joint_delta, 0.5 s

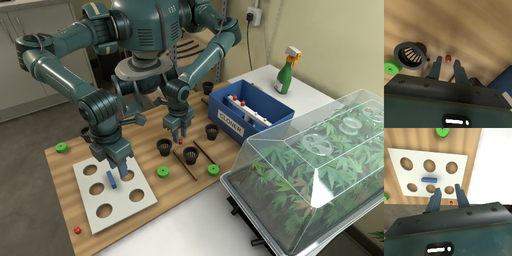R joints 104 44 -109 65 -77 87 -88, 569 -355 163, 0 0 -100, 96 28 0, 34. L joints 94 -9 -112 67 -76 72 -91, 452 -102 48, -1 2 -100, -28 96 2, 30. Torso joints 298. Base. Camera 1003 -400 681, -61 39 -68, 53 85 1

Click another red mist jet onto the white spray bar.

R496500499501499496500500 L473496493489479487500500 T504 B500500500
